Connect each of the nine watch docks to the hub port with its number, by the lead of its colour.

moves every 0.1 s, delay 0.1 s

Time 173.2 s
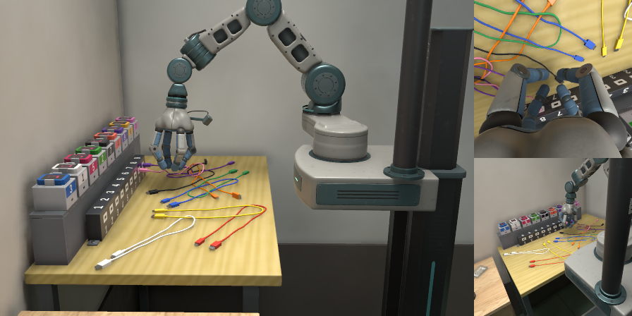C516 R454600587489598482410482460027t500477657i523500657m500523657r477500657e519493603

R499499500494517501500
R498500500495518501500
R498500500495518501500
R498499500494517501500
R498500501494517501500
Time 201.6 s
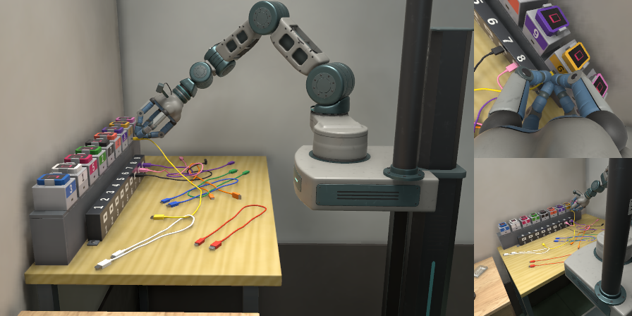C516 R426586626429565473472510596008t500483657i508500656m500511658r491500657e524500627

Rt500516492i479500486m500476485r522500486
R497500500t500518490i476500483m500473482r525500483
Rt500520488i473500480m500470479r528500480
Rt500522487i470500478m500467476r530500478
Rt500523485i469500476m500466474r531500476
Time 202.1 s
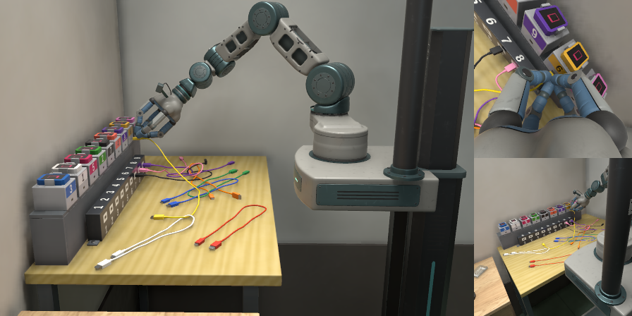C516 R426586626428564472472510596008t500483657i507500656m500510657r492500656e524501628

hold
hold
Rt500523486
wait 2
R497500499
R496500499
R496500500
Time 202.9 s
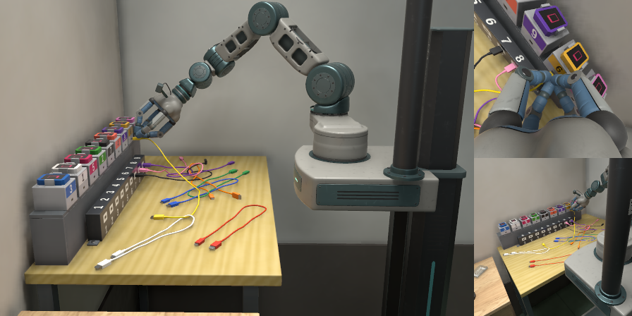C516 R425586626428564472472510596008t500483657i507500656m500510657r492500656e524501628

R495500500
hold
hold
hold
hold
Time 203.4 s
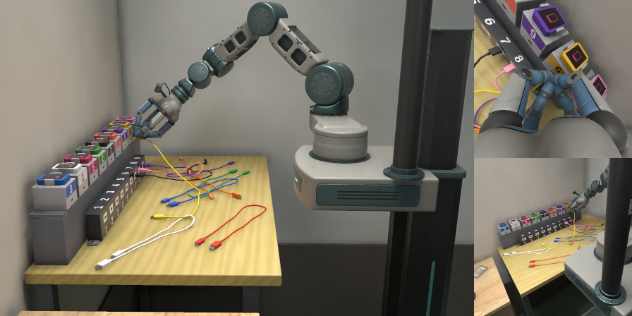C516 R425586626428564472472510596008t500483657i507500656m500510657r493500656e523501628

hold
R499500499500500500500i470500477m500466475r530500477
R500500499t500516490i480500485m500476483r520500485
R500499499501500500500t500503497i501500497m500497495r499500497
R501499499504498500500t500493500i516500501m500513499r484500501e504500497
R502499499509496500500t500491501i517500502m500514500r483500502
R503498499512495501500t500490502
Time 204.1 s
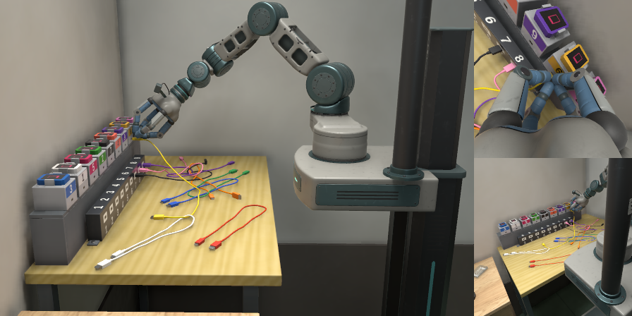C516 R425585626429566474469504595021t500479657i517500656m500519656r482500656e524501626

R502498497514494501500t500496501i509500502
R502498496515494501500i507500502r497500501
R502499495515494501500t500501500i507500502
R502500495515494501500
R502502495514494500500i505500501
